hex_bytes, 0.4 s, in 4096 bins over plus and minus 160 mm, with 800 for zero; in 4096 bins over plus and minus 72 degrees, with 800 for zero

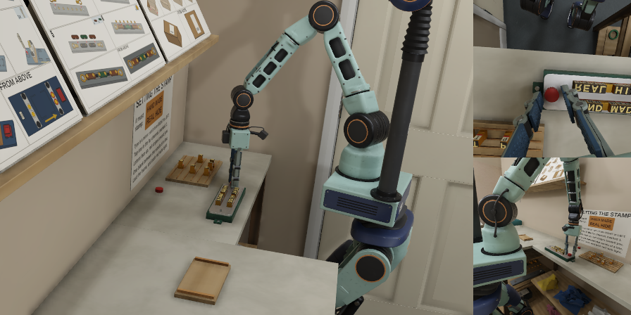R 69 794 1946, 0 100 0, 15 0 -99, 37. Base. Camera 1665, 3 35 94, 100 -10 0

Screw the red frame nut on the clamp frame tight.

80381480A7F5809287BB5800800800
